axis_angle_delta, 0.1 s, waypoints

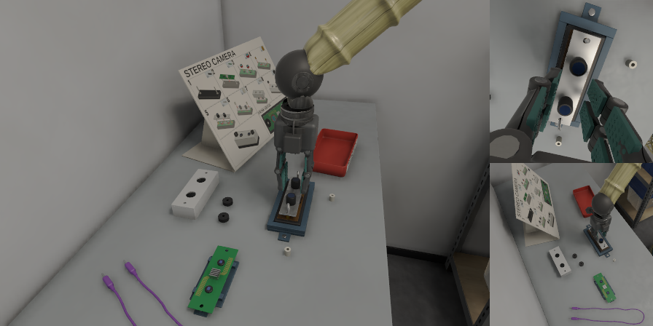R 789 -122 82, 0 0 -100, -99 -16 0, 36. Camera 609 433 498, 40 -74 -54, -89 -45 -5

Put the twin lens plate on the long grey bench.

position: 0.0 0.0 -1.9; rotation: -0.12 0.37 0.92 0.7
